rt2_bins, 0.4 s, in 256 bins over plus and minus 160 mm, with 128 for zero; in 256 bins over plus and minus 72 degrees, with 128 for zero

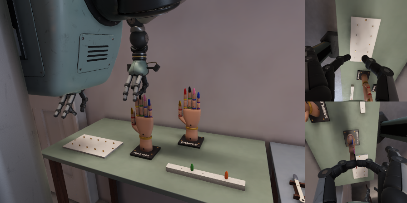R 447 10 275, -11 0 -99, -99 2 11, 0, tips 0 -9 128, 23 78 145, 0 7 130, -23 78 145. L 365 300 202, 0 0 -100, 100 -1 0, 27, tips 0 23 145, 23 -101 131, 0 -21 147, -23 -100 131. Base. Camera -251 -394 473, 86 43 -27, 43 -90 -5

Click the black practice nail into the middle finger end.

0 128 128 135 128 128 128 255 128 128 128 128 128 128 128 128 128 128 128 128 128 128 128 128 128 128 201 128 128 128 128 128 128 128 128 128 128 128 128 128 128 128
